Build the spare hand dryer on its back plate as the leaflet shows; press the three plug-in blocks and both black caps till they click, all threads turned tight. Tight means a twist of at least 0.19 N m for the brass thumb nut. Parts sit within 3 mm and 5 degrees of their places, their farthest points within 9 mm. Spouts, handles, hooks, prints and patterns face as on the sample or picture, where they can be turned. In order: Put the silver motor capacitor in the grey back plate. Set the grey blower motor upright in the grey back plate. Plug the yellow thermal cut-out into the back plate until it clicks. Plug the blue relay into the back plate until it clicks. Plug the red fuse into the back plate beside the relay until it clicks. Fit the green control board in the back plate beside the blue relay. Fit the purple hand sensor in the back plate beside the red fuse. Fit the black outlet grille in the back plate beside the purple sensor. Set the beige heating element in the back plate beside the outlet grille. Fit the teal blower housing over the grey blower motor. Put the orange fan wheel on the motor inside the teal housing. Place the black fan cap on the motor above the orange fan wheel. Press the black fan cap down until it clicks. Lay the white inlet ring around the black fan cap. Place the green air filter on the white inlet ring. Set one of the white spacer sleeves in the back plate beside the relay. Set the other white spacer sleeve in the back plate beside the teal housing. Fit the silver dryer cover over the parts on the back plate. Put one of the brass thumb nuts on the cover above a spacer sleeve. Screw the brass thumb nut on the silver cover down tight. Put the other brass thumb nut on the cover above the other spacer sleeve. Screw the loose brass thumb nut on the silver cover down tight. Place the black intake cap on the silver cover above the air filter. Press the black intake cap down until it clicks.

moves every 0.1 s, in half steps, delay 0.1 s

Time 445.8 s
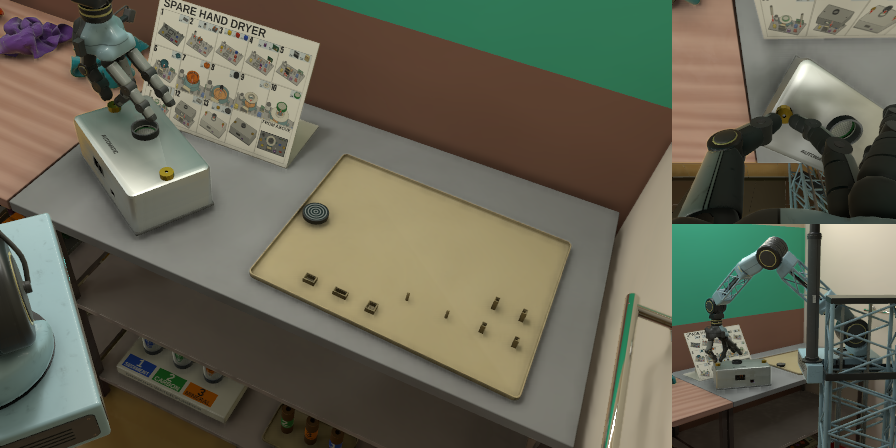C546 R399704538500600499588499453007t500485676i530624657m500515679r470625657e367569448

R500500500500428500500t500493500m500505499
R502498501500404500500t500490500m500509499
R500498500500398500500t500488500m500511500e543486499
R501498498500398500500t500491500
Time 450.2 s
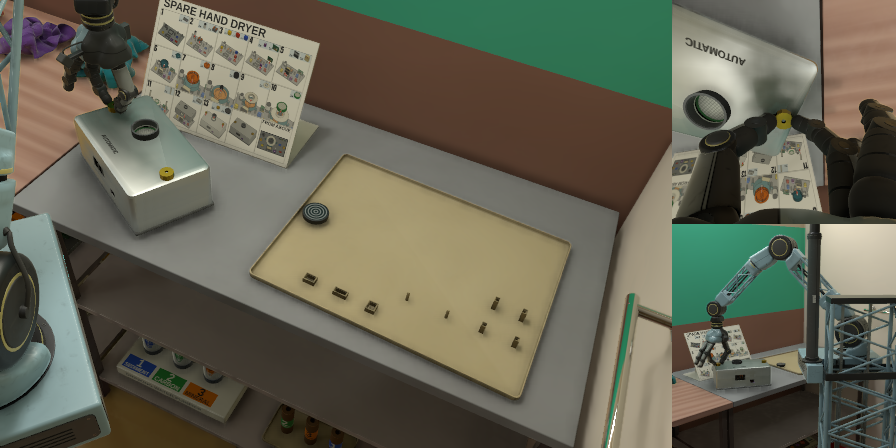C546 R399708537499600500424500565019t500478675i530604672m500520678r470604672e404563449

R500500500500564500500i500505497r500505497
R499500497500542500500i500505497r500505497
R501500498500518500500
hold
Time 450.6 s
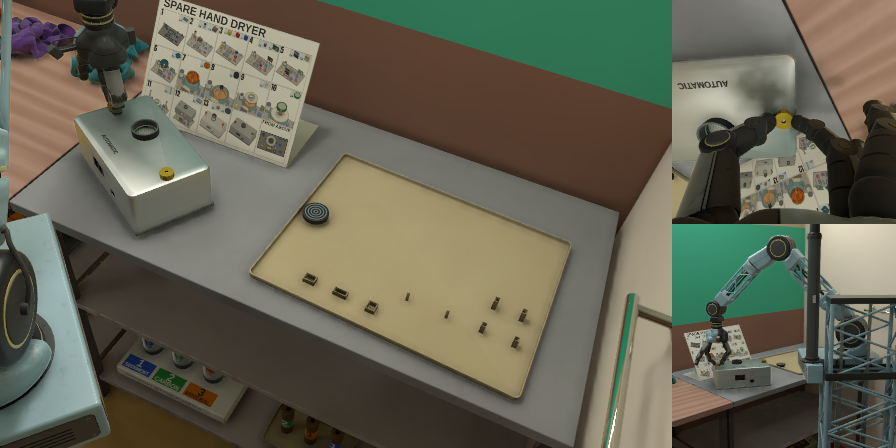C546 R398708538500600500452500588019t500477675i530608669m500520678r470609669e399563449

hold
R499500497500526500500
R499500497500554500500
R499500497500568500500
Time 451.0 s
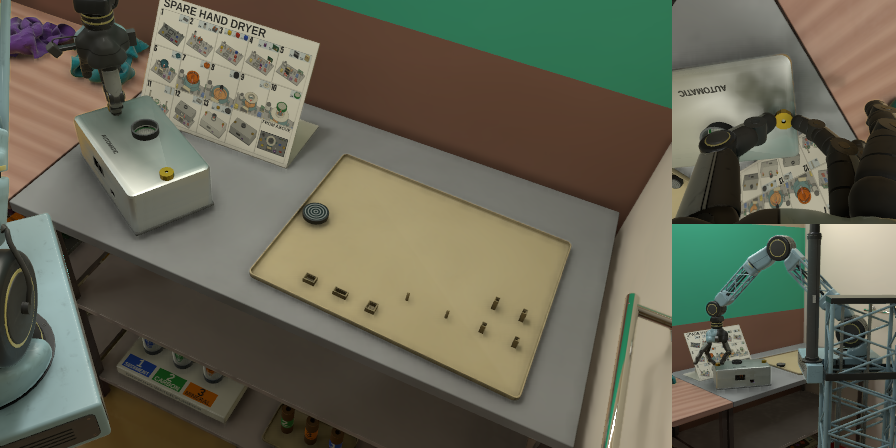C546 R398708538499600500463500593019t500477675i530610668m500520678r470610668e399563449

R501500498500566500500e464504500
R501500498500544500500
hold
hold
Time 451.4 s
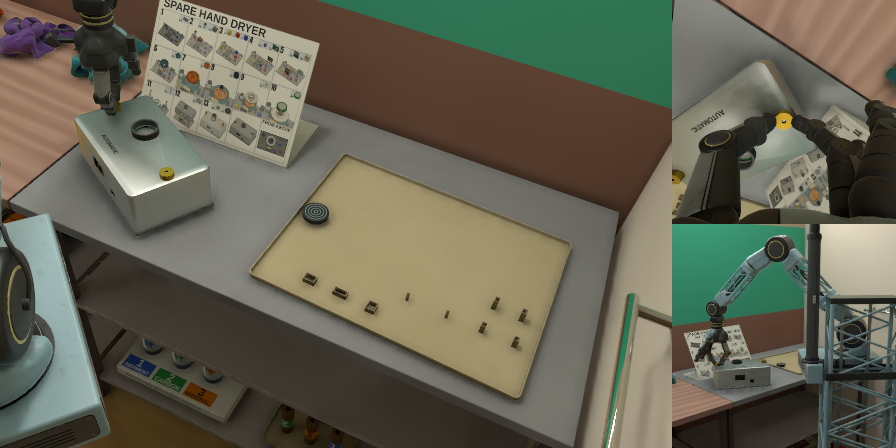C546 R398708538500600500499500600020t500477675i530610668m500520678r470610668e393564449

hold
R501494498t500508497i500501500m500487495r500501500
R501488498t500503499i500501500m500495498r500501500
R501482498t500499500i500499500m500501500r500499500
